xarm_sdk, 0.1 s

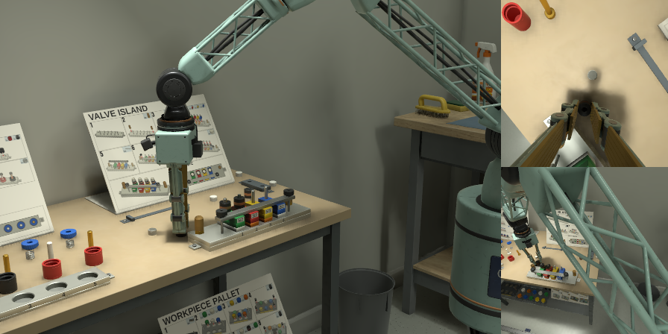R 340 -832 38, 1 0 -100, -99 -16 -1, 27. Base. Camera 1758 -305 621, -93 -23 -28, -23 97 -2
arm.set_servo_cartesian([339.5, -832.1, 38.4, -179.7, -0.2, -81.0])
arm.set_gripper_position(132)
base.move(0.0, 0.0, 0.0)

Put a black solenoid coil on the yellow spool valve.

arm.set_servo_cartesian([332.4, -821.5, 64.5, -179.7, -0.3, -80.2])
arm.set_gripper_position(0)
